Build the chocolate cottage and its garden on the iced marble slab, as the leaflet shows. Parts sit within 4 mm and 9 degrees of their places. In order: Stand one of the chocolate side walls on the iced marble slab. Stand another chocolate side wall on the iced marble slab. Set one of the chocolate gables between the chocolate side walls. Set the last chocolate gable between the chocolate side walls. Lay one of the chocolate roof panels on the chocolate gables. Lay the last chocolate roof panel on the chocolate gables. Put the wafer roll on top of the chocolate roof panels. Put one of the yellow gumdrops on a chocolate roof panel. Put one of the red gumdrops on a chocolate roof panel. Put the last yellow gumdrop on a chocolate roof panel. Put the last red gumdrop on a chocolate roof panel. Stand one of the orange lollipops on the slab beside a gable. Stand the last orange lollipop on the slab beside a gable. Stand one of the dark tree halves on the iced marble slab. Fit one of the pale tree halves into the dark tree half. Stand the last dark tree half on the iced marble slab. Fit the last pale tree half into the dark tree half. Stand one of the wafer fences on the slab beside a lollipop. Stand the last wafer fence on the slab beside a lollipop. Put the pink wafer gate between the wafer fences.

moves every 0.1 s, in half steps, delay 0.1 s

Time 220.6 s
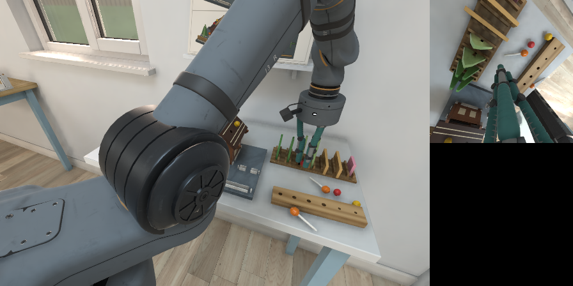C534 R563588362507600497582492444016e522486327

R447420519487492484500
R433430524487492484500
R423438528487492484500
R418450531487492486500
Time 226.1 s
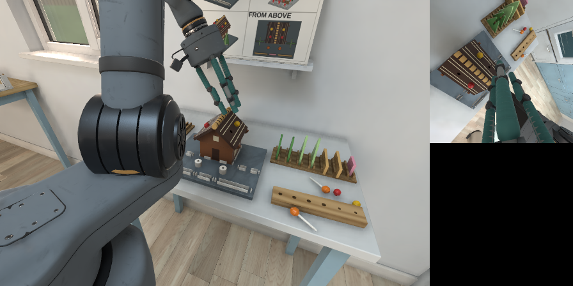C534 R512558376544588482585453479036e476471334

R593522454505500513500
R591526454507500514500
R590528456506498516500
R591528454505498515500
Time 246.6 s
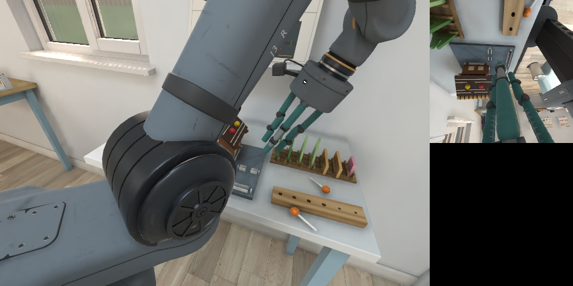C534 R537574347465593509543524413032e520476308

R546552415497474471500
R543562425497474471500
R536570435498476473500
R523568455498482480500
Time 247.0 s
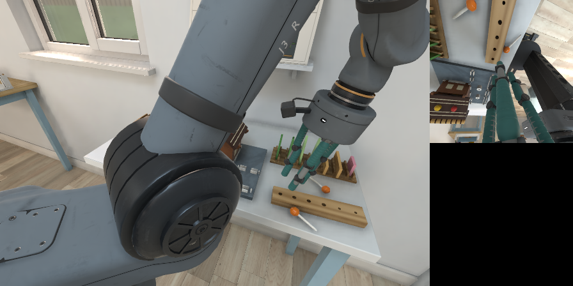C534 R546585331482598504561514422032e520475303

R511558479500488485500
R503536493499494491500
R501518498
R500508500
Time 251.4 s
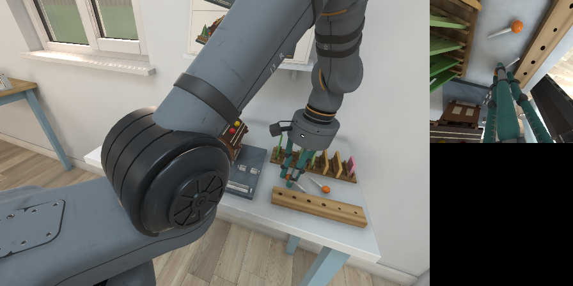C534 R552602352492600503569508428025e526487322

R500502500
hold
hold
hold
R500504500
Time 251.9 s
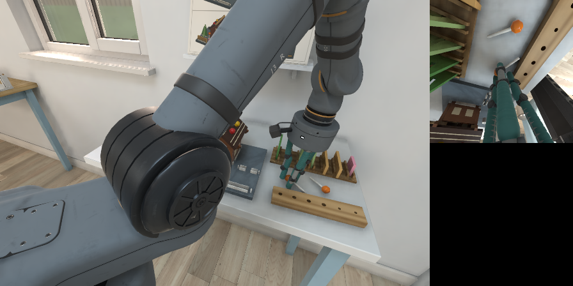C534 R552603352492600503569508428025e527487322

R499508502
R499510502
R500508500
R500506500
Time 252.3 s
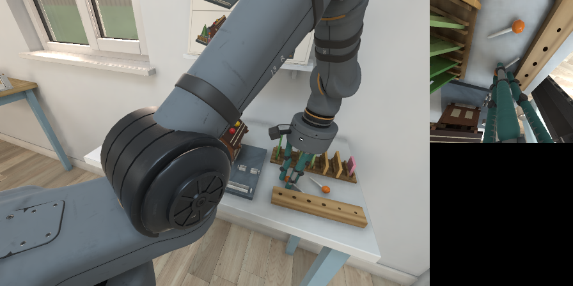C534 R552604352492600503569508428025e527488323

hold
hold
hold
R500500500500498500515
R500500500500500500506
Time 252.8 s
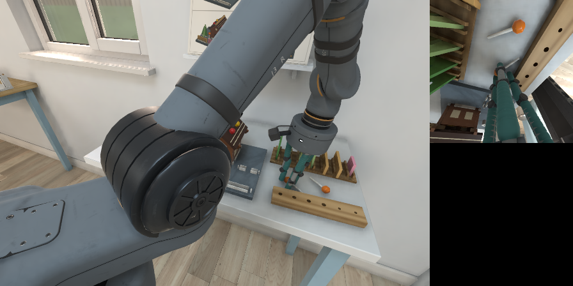C534 R552605352492600503569508428025e527488323

R500500500500500500500
hold
hold
hold
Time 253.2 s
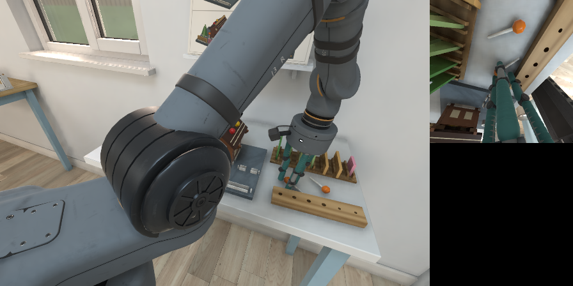C534 R552605352492600503569508428031e527488323

R501486498500500500504
R503472497
R504460495494492498500
R503452497491484496500
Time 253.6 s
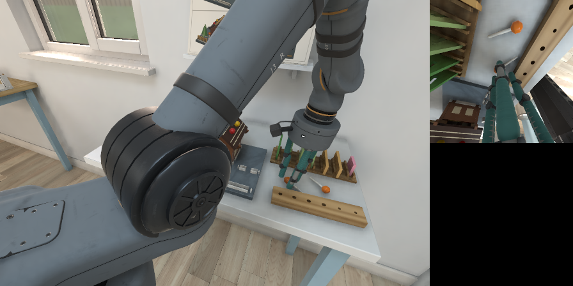C534 R553601352492600503570507429035e526487322

R502442501486478496500
R502434501482472497500
R500434506480470496500
R496436516479470493500
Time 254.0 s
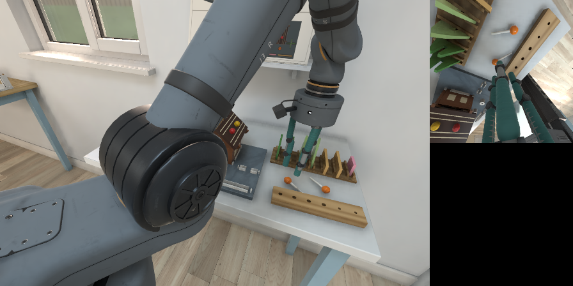C534 R554587352496600492582498443035e521483323

R488454534479470493500
R483478545480470496500
R487516536480468496500
R494550519481470494500
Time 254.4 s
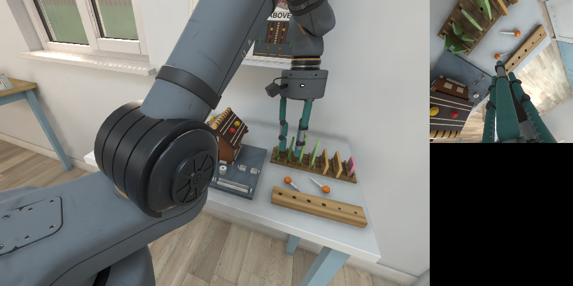C534 R551579359504597477593488464035e515483331

R500566504481470494500
R503566497483470495500
R505554493488478497500
R504538491493486497500
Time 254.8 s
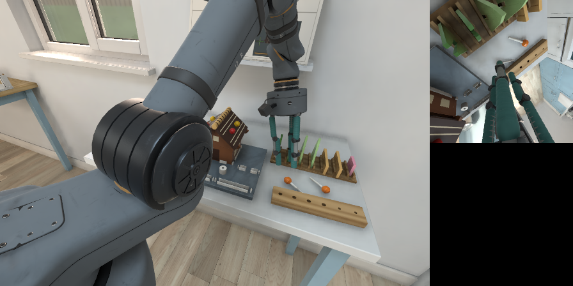C534 R551594359514593465598481489035e514493344

R503522493
R501512498
R501508498500500500500
R502506496
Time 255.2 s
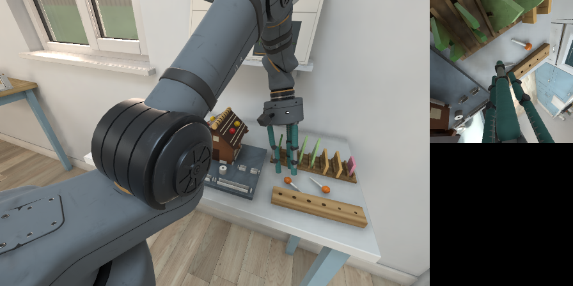C534 R552598358516592464598480492035e514494345

hold
hold
hold
R501506498
R500512496
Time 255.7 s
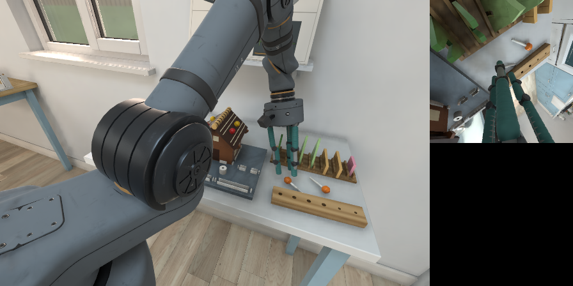C534 R552598358516592464598480492035e515494345

R500518494
R503522493e510512496
R504522491
R504520491
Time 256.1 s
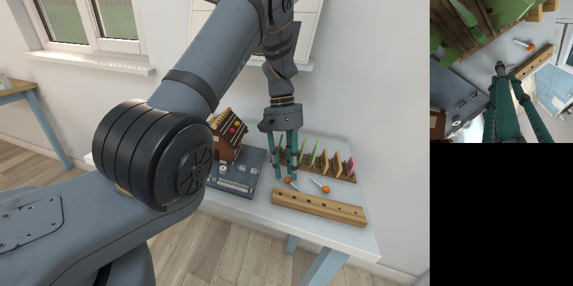C534 R552602357516592464598480492035e516496345

R502512496
hold
hold
R500502500500500500482
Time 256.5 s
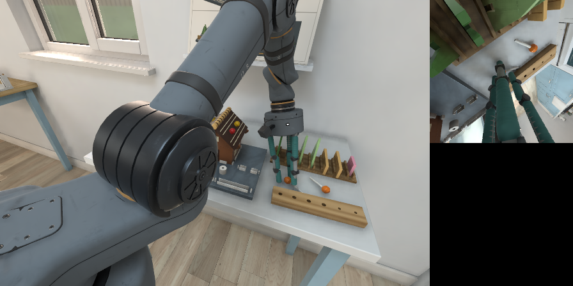C534 R553604355516592464598480492035e517497344

hold
hold
hold
hold
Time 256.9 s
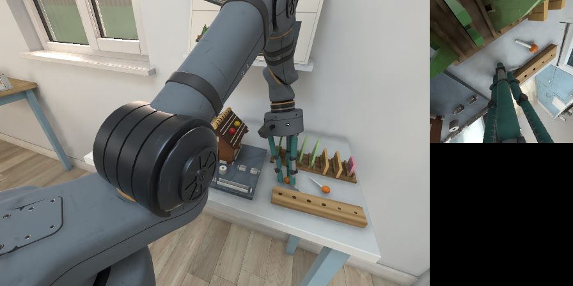C534 R553605355516592464598480492021e517498344

hold
R500500500500500500495
hold
hold
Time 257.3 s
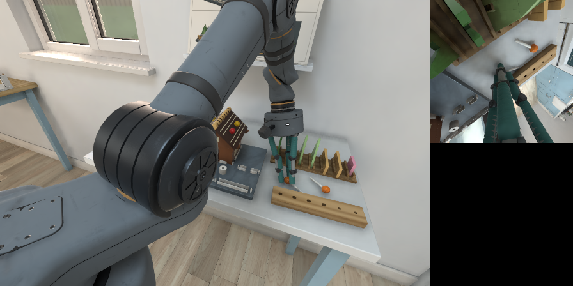C534 R553605355516592464598480492020e517497344

hold
hold
R500486500
R499468502504500502500
R497448507513500510500
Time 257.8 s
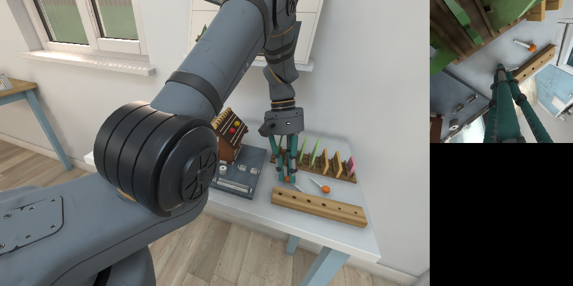C534 R553601356516592465598480492020e516495343

R493430512521500517500
R484420513526500522500
R472418514529498523500
R458420513531498524500
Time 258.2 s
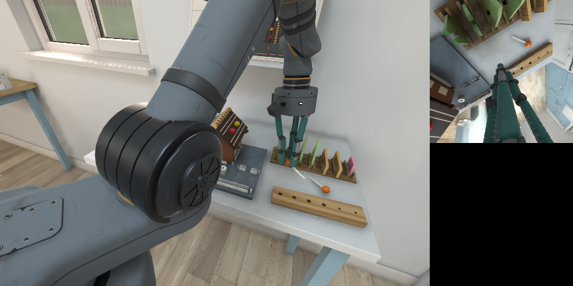C534 R550587358504598481599494490020e516487334

R444426509529500525500
R433434509529500525500
R424442505530500526500
R419450503531500524500
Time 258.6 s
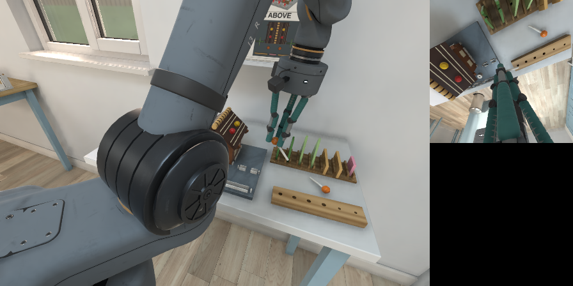C534 R537571360487599503599513492020e512476319

R416458499531498524500
R409466499530498526500
R408470498530498528500
R406476497529498525500
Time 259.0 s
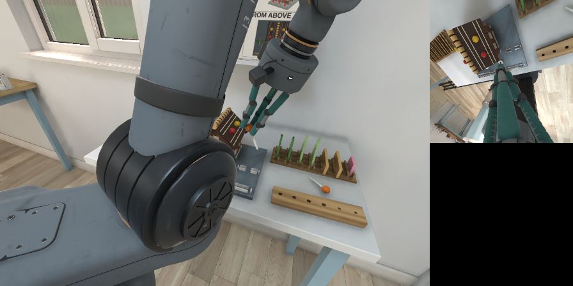C534 R518563360471592526595531498020e505469304

R405484499529498525500
R403496503530498526500
R408510507530498526500
R423532513530498526500
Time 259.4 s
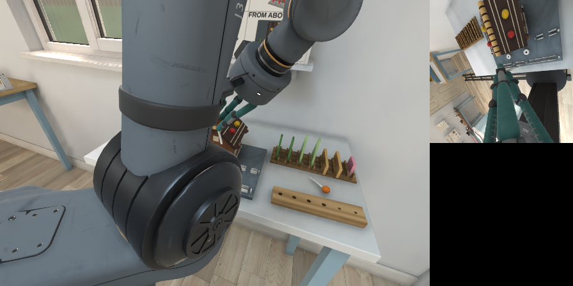C534 R498560360455577545588547507020e499466294

R438554519530500526500e569532542
R462568523527500522500e593562563
R485572520525500519500e592582565
R497560516517502511500e565576547
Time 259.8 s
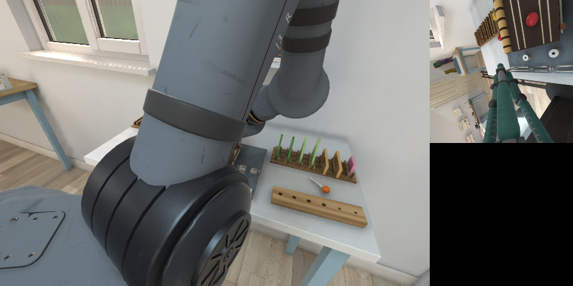C534 R486572365442557559578559520020e512473302

R502544512e529550525
R501524507e507524509
R500512504e502514505
R501506503500500500500e501504503
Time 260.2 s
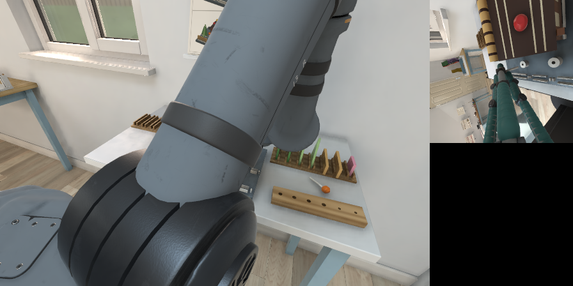C534 R486580367441551562576561522020e521485309

hold
hold
hold
hold
hold
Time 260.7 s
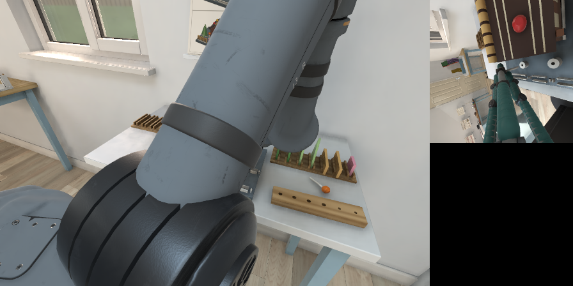C534 R486580368441551562576561522020e521485310

R502508501499500502500
R502516501
R502518501499500502500
R500516500
